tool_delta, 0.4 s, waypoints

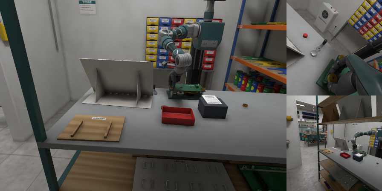R 196 375 1029, -1 100 -1, -11 1 99, 20, tips 15 30 124, 23 65 125, 6 64 125, -10 43 57, -22 41 51. Base. Camera 455, 1 39 92, 100 -2 0

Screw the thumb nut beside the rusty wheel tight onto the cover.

R501500500500500605485t504512497i499493498m500493498r499501499l500501499 B500500500
